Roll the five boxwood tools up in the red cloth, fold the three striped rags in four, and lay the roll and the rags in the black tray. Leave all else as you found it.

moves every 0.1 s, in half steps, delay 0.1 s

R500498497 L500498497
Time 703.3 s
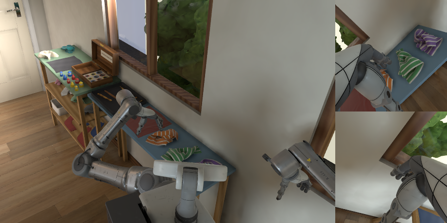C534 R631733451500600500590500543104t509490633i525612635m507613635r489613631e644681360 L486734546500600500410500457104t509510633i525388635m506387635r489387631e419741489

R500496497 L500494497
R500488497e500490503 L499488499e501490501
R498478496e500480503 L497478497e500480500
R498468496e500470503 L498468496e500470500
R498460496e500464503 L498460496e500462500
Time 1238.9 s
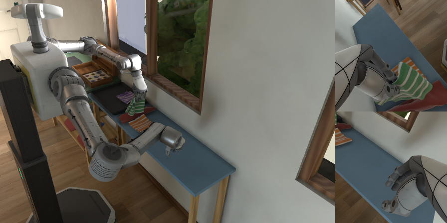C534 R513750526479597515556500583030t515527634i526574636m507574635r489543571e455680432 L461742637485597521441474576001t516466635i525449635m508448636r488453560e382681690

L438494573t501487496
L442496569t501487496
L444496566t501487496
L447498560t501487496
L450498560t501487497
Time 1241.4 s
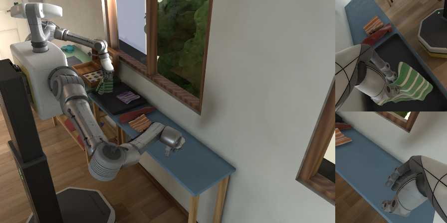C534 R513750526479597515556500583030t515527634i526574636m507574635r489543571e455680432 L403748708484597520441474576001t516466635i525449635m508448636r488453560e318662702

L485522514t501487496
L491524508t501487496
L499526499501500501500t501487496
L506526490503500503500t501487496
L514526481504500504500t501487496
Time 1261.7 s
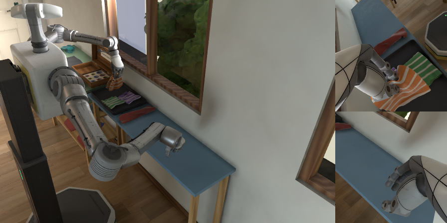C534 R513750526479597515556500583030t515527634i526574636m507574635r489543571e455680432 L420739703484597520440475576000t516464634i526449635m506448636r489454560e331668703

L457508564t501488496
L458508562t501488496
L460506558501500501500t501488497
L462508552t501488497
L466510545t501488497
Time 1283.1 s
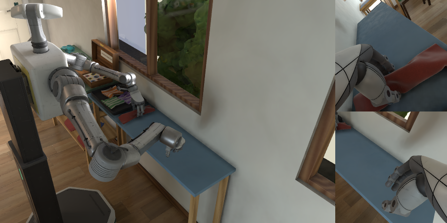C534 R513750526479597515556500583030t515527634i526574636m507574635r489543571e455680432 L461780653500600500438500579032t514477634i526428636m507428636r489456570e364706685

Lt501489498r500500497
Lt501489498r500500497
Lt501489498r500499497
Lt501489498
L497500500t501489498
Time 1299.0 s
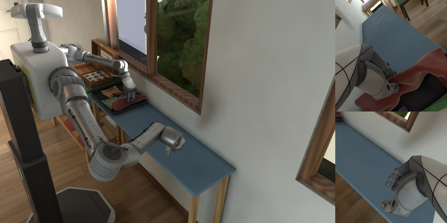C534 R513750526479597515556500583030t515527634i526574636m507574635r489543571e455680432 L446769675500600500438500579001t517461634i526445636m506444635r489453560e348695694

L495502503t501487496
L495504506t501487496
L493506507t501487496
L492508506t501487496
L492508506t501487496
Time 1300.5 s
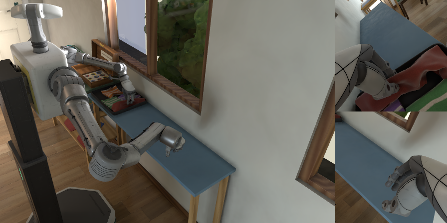C534 R513750526479597515556500583030t515527634i526574636m507574635r489543571e455680432 L444775677500600500438500579001t517461634i526445636m506444635r489453560e348698693

Lt501487496
Lt501487496
Lt501487496
Lt501489497i498506498m500503498r500501501
Lt500497498i500497499m501495499r500502504
Lt499507500i500487501m501486501r500503508
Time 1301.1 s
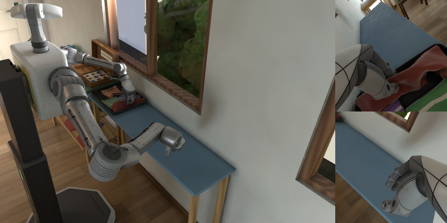C534 R513750526479597515556500583030t515527634i526574636m507574635r489543571e455680432 L444775677500600500438500579001t517462634i526445636m506444635r489454561e348698693

Lt498511500i501482500m500483501r500500507
Lt498512501i500485500r500501506
Lt499506500r500501504
hold
hold
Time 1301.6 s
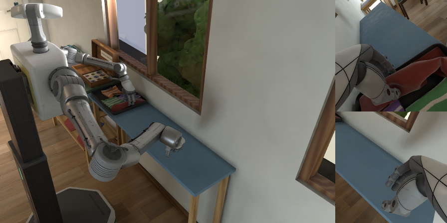C534 R513750526479597515556500583030t515527634i526574636m507574635r489543571e455680432 L444775677500600500438500579030t515472634i526426636m506426635r489456571e348698693

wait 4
L497496500
hold
L497496500
L497494500
L499490501
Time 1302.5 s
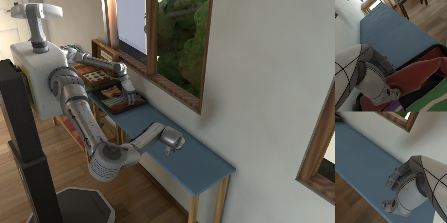C534 R513750526479597515556500583030t515527634i526574636m507574635r489543571e455680432 L444775677500600500438500579030t515472634i526426636m506426635r489457571e348698693

L497486500
L497478500
L497472500
L496466499
L496462496
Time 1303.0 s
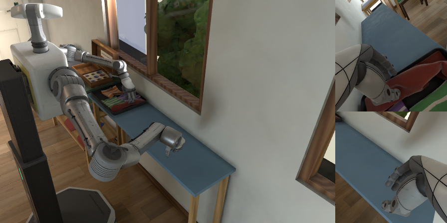C534 R513750526479597515556500583030t515527634i526574636m507574635r489543571e455680432 L444770678500600500438500579030t515472634i526426636m506426635r489457571e347696694

L494458495
L493454493
L491458492
L493468493
L493480496e502484507
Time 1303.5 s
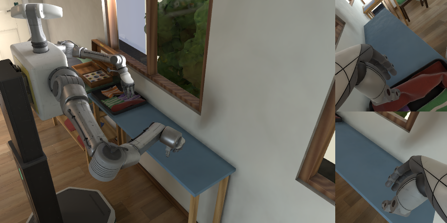C534 R513750526479597515556500583030t515527634i526574636m507574635r489543571e455680432 L443759676500600501438500579030t515472634i526426636m506426635r489457571e344691697

hold
L497496500
hold
hold
L497492492t500503500i500498500m500497500
L497486482500498500500t499506500i500494500m500494500
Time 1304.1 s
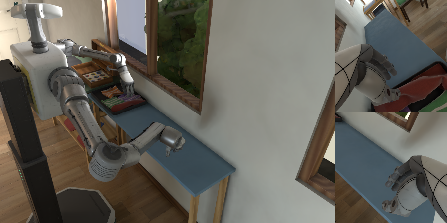C534 R513750526479597515556500583030t515527634i526574636m507574635r489543571e455680432 L442757675500600500438500579030t515472634i526426636m506426635r489457571e344689698

L497476468500496500500t499509500i500491500m500491500
L496470456500494500500t498510500i500489500m500490500
L497466446499492499500t499509500i500491500m500491500
L496468441499490499500
L496474438500490500500
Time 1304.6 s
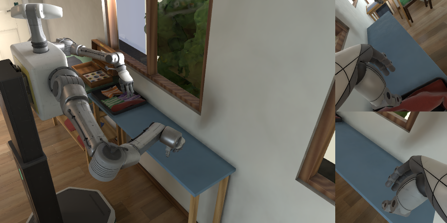C534 R513750526479597515556500583030t515527634i526574636m507574635r489543571e455680432 L442751665500600500434500575056t513485634i526413636m507413636r489457571e342688698

L496482438500490500500
L498490436500490500500
L497496434499490499500
L498498426499488499500
L498498418500484500500
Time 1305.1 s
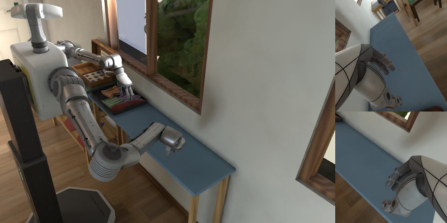C534 R513750526479597515556500583030t515527634i526574636m507574635r489543571e455680432 L442748648500600500427500569059t512486634i526412636m507412636r489457571e343691697

L498500412500482500500
L500500409499482499500
L499500408499482499500
L497498407500482500500
L499498408500482500500
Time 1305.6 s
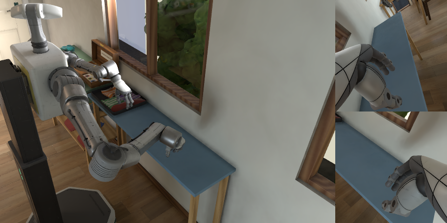C534 R513750526479597515556500583030t515527634i526574636m507574635r489543571e455680432 L443748625500600500417500556059t512487634i526412636m506412636r489457571e349705689

L500498412500482500500
L499500419501482499500
L497500428501484499500
L498498439499488499500
L498498448499490499500
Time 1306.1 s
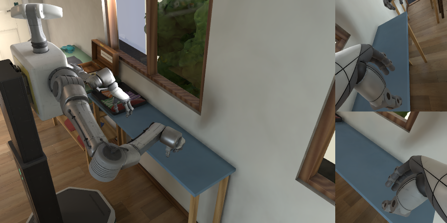C534 R513750526479597515556500583030t515527634i526574636m507574635r489543571e456680432 L444747603500600500409500542059t512487634i526412636m506411636r489457571e359721674

L498500463500492500500
L497500476
L498498490500498500500
hold
hold
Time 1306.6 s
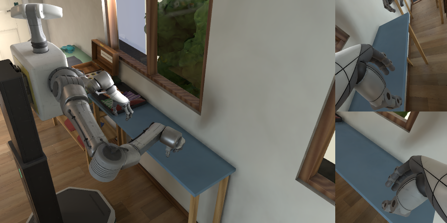C534 R513750526479597515556500583030t515527634i526574636m507574635r489543571e456680432 L444747596500600500407500537059t512487634i526412636m506411636r489457571e363726667

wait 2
L495500509500498500500t500503500i500498500m500497500
L491500519500494500500t499504500i500496500m500496500
L485498535500490500500
L480498549500486500500
L474500565500482500500
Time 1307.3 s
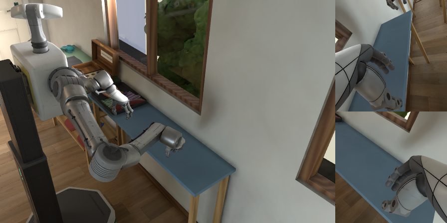C534 R513750526479597515556500583030t515527634i526574636m507574635r489543571e456680432 L443747600500600500406500534065t512490634i526408636m507408636r489457571e360726669

L471500575501478499500
L470498585501476499500
L469498593500474500500
L468500597500472500500
L465500600501470501500
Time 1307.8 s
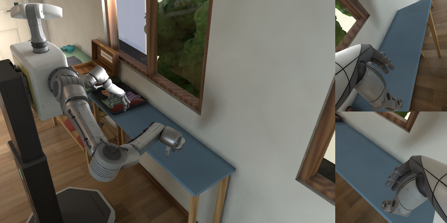C534 R513750526479597515556500583030t515527634i526574636m507574635r489543571e455680432 L436747620500600500401500515066t512490634i526408636m507408635r489457571e343723675

L466498598501472501500
L468498597501472501500
L472500592501474499500
L474500587501476499500
L477500581503476500500e456472514
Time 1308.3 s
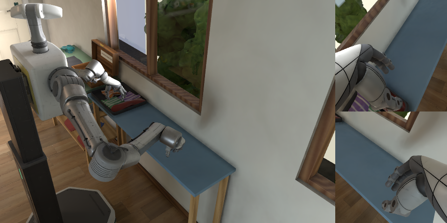C534 R513750526479597515556500583030t515527634i526574636m507574635r489543571e456680432 L428747646500600499401500489066t512490634i526408636m507408635r489457571e324717680

L478502579501476501500e462474512
L478504579500476500500e464478508
L479506581500478500500
L481508582503476500500
L482510580503476500500
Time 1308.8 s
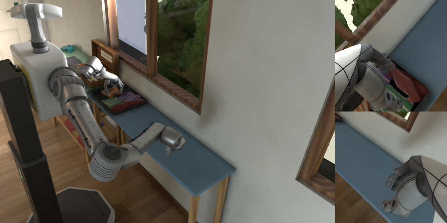C534 R513750526479597515556500583030t515527634i526574636m507574635r489543571e456680432 L422749667500600499405500468066t512490634i526408636m507408635r489457571e313710683

L481512579501476499500
L482514578500478500500
L485514575500480500500
L487514569503482500500
L490514563503486500500
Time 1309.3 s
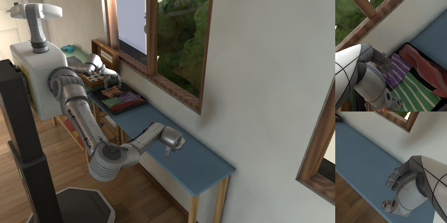C534 R513750526479597515556500583030t515527634i526574636m507574635r489543571e456680432 L418752688500600499414499450066t512490634i526408636m507408635r489457571e307708683

L492516557501488499500
L495518554500490500500
L496522550500492500500
L497526546501494499500
L498528541501496499500
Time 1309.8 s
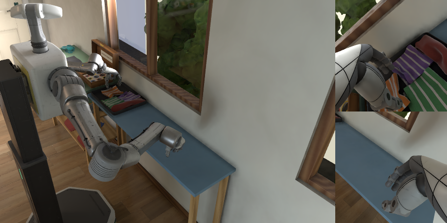C534 R513750526479597515556500583030t515527634i526574636m507574635r489543571e456680432 L416757703500600499419499441066t512490634i526408636m507408635r489457571e307707683

L498522533501496499500
L499516523
L498508511
hold
hold
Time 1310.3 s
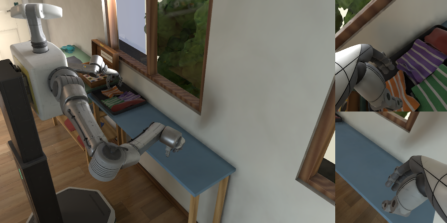C534 R513750526479597515556500583030t515527634i526574636m507574635r489543571e456680432 L416763711500600500421500439066t512490634i526408636m507408635r489457571e308709682

hold
L500508500500496500500
L501518499500492500500
L503532500500488500500
L503540500501486501500e517528483
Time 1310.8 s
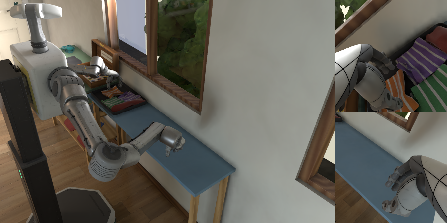C534 R513750526479597515556500583030t515527634i526574636m507574635r489543571e456680432 L417765711500600500423500436066t512490634i526408636m507408635r489457571e308711681

L501542501501488501500
L500536500500490500500
L499530499
L499522499
L497520500
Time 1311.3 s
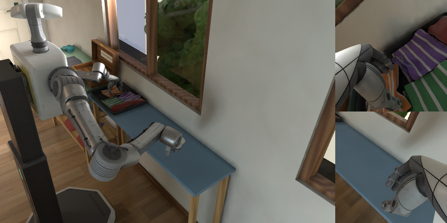C534 R513750526479597515556500583030t515527634i526574636m507574635r489543571e456680432 L417775711500600500429500430066t512490634i526408636m507408635r489457571e312717677

L497518500
L497516500
L499514499
L499510499
L499506499
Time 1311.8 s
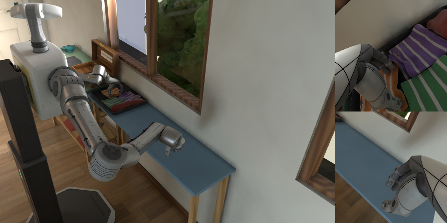C534 R513750526479597515556500583030t515527634i526574636m507574635r489543571e456680432 L417779711500600500429500430066t512490634i526408636m507408635r489457571e312719675

hold
Lt500501500
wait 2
Lt499504500i500495500m501495500
Lt499509499i500491499m501491499
Lt498513499i499486499m501486499
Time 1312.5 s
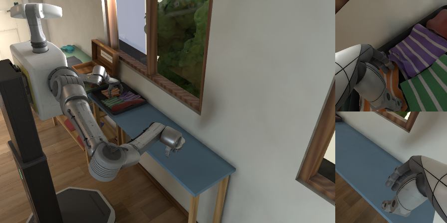C534 R513750526479597515556500583030t515527634i526574636m507574635r489543571e456680432 L417780711500600500429500430070t511493634i526406636m507406635r489457571e312719675

Lt498512499i499487499m500487500
Lt499505500i499491499m500491500
Lt500499500
Lt501496501i500499500
Li500502500m499500500
Li501503500m500502500
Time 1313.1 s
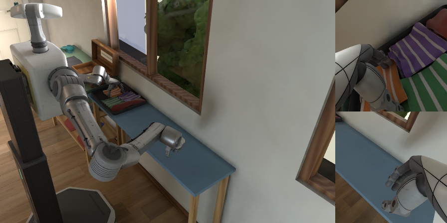C534 R513750526479597515556500583030t515527634i526574636m507574635r489543571e456680432 L417780711500600500429500430095t510502634i525391634m507391635r489457571e312720675

Li500503501m500500501
Lt500495501i500505502m500504501r500500499
Lt500490501i500507502m500507501r500500497
Lt500488500i500508501m500507500
Lt500492500r500500497
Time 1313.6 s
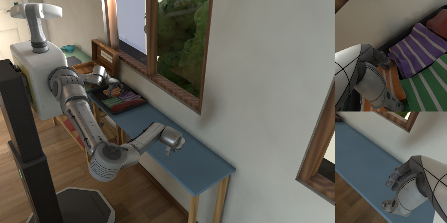C534 R513750526479597515556500583030t515527634i526574636m507574635r489543571e456680432 L418780711500600500429500430082t511495635i525397636m507396635r489457569e312720675

Lt499495499i500505500m500504500r500500497
Lt499498499i500505500m500504500r500500497
Lt499500499r500500497
Li500504500m500504500r500499498
Li500504500
Lr500499501
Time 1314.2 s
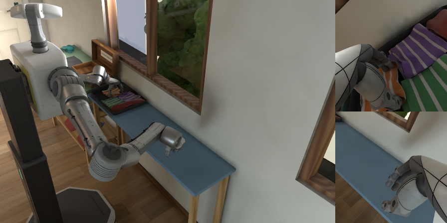C534 R513750526479597515556500583030t515527634i526574636m507574635r489543571e456680432 L418780711500600500429500430070t512489634i525403636m507403635r489456564e312720675

Lr500500502
Lr500500503
L497500500t500501500r500501503
L497498500
L496494499r500500502
L496490499
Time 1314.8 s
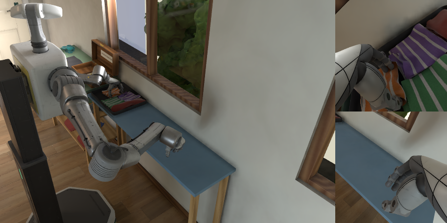C534 R513750526479597515556500583030t515527634i526574636m507574635r489543571e456680432 L417779711500600500429500430069t512490634i526404636m507404635r489456568e312719675

L497488497
L497484497r500500501
L496478499
L496472499
L494466498t499505500i500498500m500499500r500501502
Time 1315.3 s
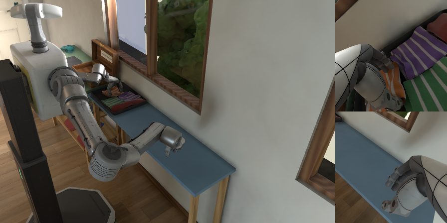C534 R513750526479597515556500583030t515527634i526574636m507574635r489543571e456680432 L417776710500600500429500430069t512490634i525406636m507404635r489456570e311718676

L493462496t499508500i500494500m500496500
L493458496t498510500i500492500m500493500
L491458495
L493462493
L493470493
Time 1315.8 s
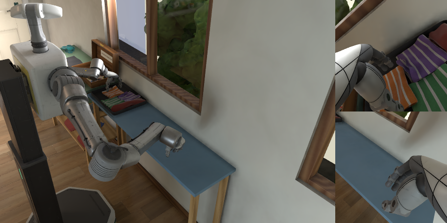C534 R513750526479597515556500583030t515527634i526574636m507574635r489543571e456680432 L415766709500600500429500430086t510500634i525398636m507397635r489457571e309714679

L494480498e496488510
Le499492507
hold
hold
hold
hold
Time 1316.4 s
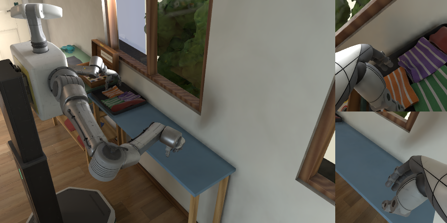C534 R513750526479597515556500583030t515527634i526574636m507574635r489543571e456680432 L415762709500600500429500430087t510501634i525398636m507397635r489457571e308712680

L499492489500502500500
L501484474500506500500
L504472456500512500500
L506464439500516500500
L507458426500520500500
L508460419500524500500
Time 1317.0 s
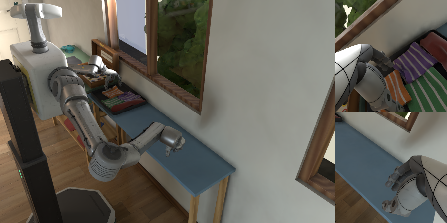C534 R513750526479597515556500583030t515527634i526574636m507574635r489543571e456680432 L416757700500600500424500435087t510501634i525398636m507397635r489457571e307711681

L509466417500524500500
L512474417499522499500e514498505
L512484417497522500500
L514490418499522501500
L516496413499522501500
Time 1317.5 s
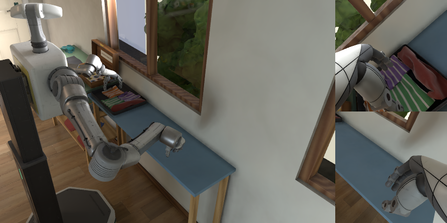C534 R513750526479597515556500583030t515527634i526574636m507574635r489543571e456680432 L419750679500600501412500452087t510501634i525398636m507397635r489457571e309710682

L520496405499524499500
L521494398499524499500
L521494395499526499500
L523496392499526501500
L523496392499526501500
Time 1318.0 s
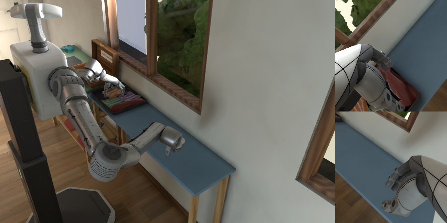C534 R513750526479597515556500583030t515527634i526574636m507574635r489543571e456680432 L425749654500600501404501472087t510501634i525397636m507397635r489457571e320718678

L523496392500526500500e570530482
L523496395499526499500
L522496399497524500500
L521496407497522500500
L519498415499520499500
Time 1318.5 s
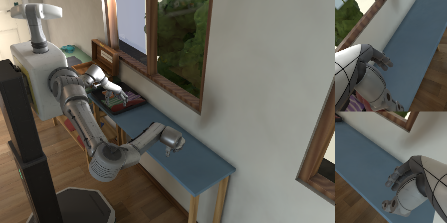C534 R513750526479597515556500583030t515527634i526574636m507574635r489543571e456680432 L432748626500600501400500494087t510501634i525398636m507397635r489457571e338726673

L517498424499518499500
L513498434500516500500
L510496447500512500500
L506498463497508500500
L504498477497506500500
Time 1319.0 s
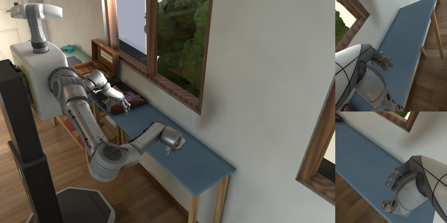C534 R513750526479597515556500583030t515527634i526574636m507574635r489543571e456680432 L437748607500600501400500510087t510501634i525397636m507397635r489457571e352731665

hold
hold
L497498500
hold
hold
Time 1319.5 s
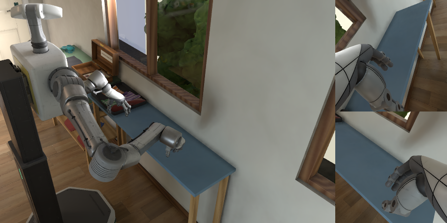C534 R513750526479597515556500583030t515527634i526574636m507574635r489543571e456680432 L438748604500600500401500512087t510501634i525397636m507397635r489457571e354731664

hold
hold
hold
hold
hold
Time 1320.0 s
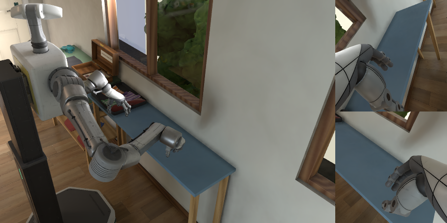C534 R513750526479597515556500583030t515527634i526574636m507574635r489543571e456680432 L438747604500600500401500512087t510501634i525397636m507397635r489457571e354731664

done
